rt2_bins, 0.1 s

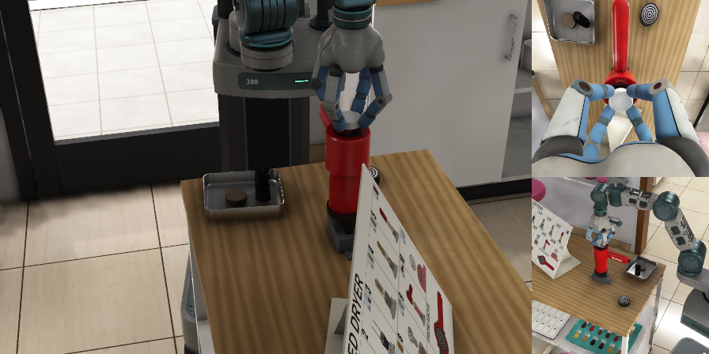R 635 161 256, 0 0 -100, 54 84 0, 35, tips 0 -26 157, 27 0 157, 0 28 157, -27 0 157. Base. Camera 1844 56 901, -84 -2 -53, -1 100 -3

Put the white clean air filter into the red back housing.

0 128 128 126 128 128 128 224 128 128 128 128 128 128 128 128 128 128 128 128 128 128 128
